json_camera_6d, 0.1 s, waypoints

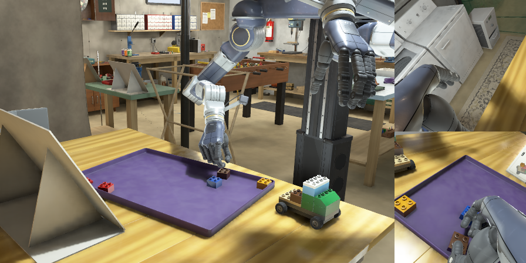R 85 104 1158, 30 94 12, -38 24 -89, 13, tips 17 27 106, 17 67 108, 6 43 74, -10 40 66, -21 39 60. L 245 -70 720, -17 95 25, -19 -28 94, 96, tips 15 12 123, 21 -106 124, 4 -106 125, -13 -107 122, -28 -104 102. Base. Camera 1426, 1 -96 -27
{"right": {"position": [0.085, 0.104, 1.158], "rotation": [0.875, -0.226, -0.429, -0.377, 0.239, -0.895], "gripper": 0.013, "thumb": [0.017, 0.027, 0.106], "index": [0.017, 0.067, 0.108], "middle": [0.006, 0.043, 0.074], "ring": [-0.010, 0.040, 0.066], "little": [-0.021, 0.039, 0.060]}, "left": {"position": [0.245, -0.070, 0.720], "rotation": [-0.967, -0.112, -0.228, -0.190, -0.276, 0.942], "gripper": 0.096, "thumb": [0.015, 0.012, 0.123], "index": [0.021, -0.106, 0.124], "middle": [0.004, -0.106, 0.125], "ring": [-0.013, -0.107, 0.122], "little": [-0.028, -0.104, 0.102]}, "base": [0.000, 0.000, 0.000]}

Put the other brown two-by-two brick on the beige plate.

{"right": {"position": [0.085, 0.110, 1.160], "rotation": [0.874, -0.216, -0.435, -0.386, 0.235, -0.892], "gripper": 0.014, "thumb": [0.018, 0.027, 0.106], "index": [0.018, 0.067, 0.108], "middle": [0.006, 0.044, 0.074], "ring": [-0.010, 0.040, 0.066], "little": [-0.021, 0.039, 0.060]}, "left": {"position": [0.245, -0.070, 0.720], "rotation": [-0.967, -0.113, -0.228, -0.190, -0.275, 0.943], "gripper": 0.096, "thumb": [0.015, 0.012, 0.123], "index": [0.021, -0.106, 0.124], "middle": [0.004, -0.106, 0.125], "ring": [-0.013, -0.107, 0.122], "little": [-0.028, -0.104, 0.102]}, "base": [0.000, 0.000, 0.000]}
